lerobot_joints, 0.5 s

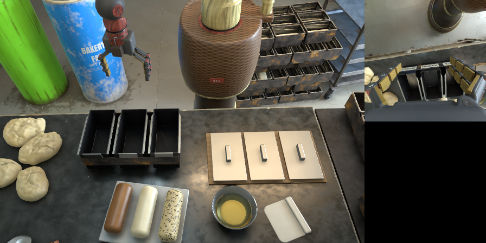R joints 42 5 29 107 0 39 -42, 386 -315 193, 0 0 -100, 0 100 0, 132. Torso joints 310. Camera 1139 -6 946, -60 -10 -80, -11 99 -4
{"j1.pos": 41.6, "j2.pos": 5.0, "j3.pos": 28.9, "j4.pos": 107.0, "j5.pos": 0.1, "j6.pos": 39.1, "j7.pos": -41.7, "grip.pos": 100, "t1.pos": 310.4}

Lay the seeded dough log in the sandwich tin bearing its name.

{"j1.pos": 34.5, "j2.pos": 9.1, "j3.pos": 27.9, "j4.pos": 102.1, "j5.pos": 0.0, "j6.pos": 41.0, "j7.pos": -33.9, "grip.pos": 70, "t1.pos": 310.4}
